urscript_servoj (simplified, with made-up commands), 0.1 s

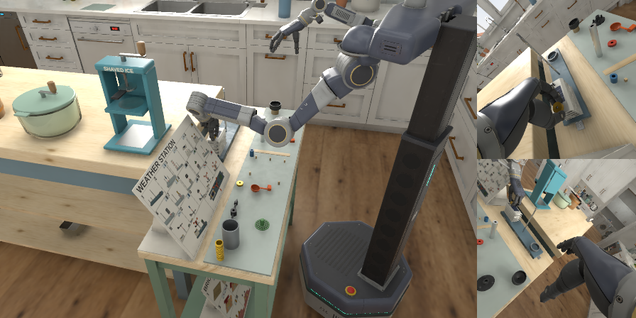R joints 41 74 -64 81 86 -68 -22, 584 -116 1118, 10 14 -98, 57 80 17, 96, tips 15 -12 123, 21 106 124, 4 106 125, -13 107 122, -28 104 102. L joints 46 50 -30 51 59 -89 -77, 552 382 916, -1 0 -100, -57 82 0, 16, tips 17 -31 124, 24 -62 125, 6 -64 125, -10 -43 56, -22 -42 51. Torso joints 658. Base. Camera -356 1167 1705, 56 -57 -61, -73 -69 -2
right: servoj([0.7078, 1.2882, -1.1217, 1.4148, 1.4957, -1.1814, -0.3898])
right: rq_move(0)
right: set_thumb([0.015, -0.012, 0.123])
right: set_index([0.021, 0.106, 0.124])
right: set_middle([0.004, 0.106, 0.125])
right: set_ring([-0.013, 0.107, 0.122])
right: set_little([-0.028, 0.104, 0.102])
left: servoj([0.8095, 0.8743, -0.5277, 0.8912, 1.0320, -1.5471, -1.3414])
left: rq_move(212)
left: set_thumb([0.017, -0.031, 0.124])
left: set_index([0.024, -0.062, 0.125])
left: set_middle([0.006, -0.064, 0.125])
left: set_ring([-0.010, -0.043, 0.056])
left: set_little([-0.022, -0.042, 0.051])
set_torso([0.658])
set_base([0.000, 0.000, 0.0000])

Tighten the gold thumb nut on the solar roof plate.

right: servoj([0.7064, 1.2887, -1.1219, 1.4131, 1.4956, -1.1812, -0.3898])
left: servoj([0.8153, 0.8590, -0.5266, 0.9193, 1.0117, -1.5273, -1.2989])
left: rq_move(216)
left: set_thumb([0.017, -0.030, 0.124])
left: set_index([0.024, -0.063, 0.125])
left: set_middle([0.006, -0.065, 0.125])
left: set_ring([-0.010, -0.042, 0.056])
set_base([0.000, 0.000, -0.0003])
